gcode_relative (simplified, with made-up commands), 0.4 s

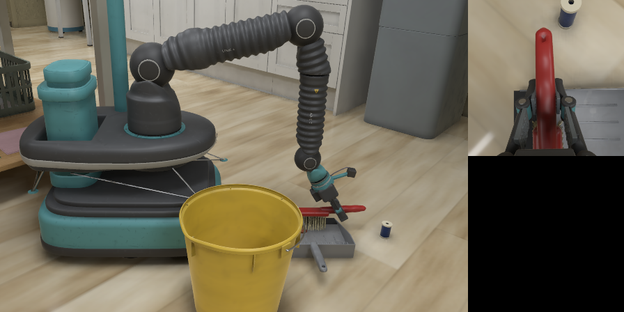R 642 -27 56, 56 0 -83, 0 -100 0, 20. Camera 205 -1216 798, 7 91 -42, 100 -6 4

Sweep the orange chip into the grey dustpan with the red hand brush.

G91 G1 X0.2 Y14.0 Z13.3 A0.0 B0.0 C0.0 S0.0
